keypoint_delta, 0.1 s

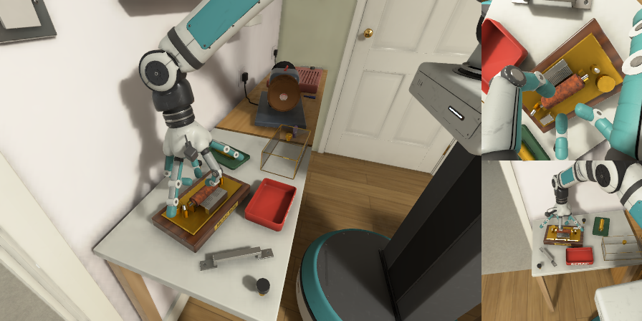R -87 356 399, 21 97 -14, -79 25 56, 38, tips 0 -27 133, 113 -37 129, 16 22 132, -16 22 132, -113 -37 129. Camera 443, 1 59 81, 100 -2 0

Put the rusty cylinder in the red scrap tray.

R494511508500499501505498493t500500500i500500500m500500500r500500500l500500500
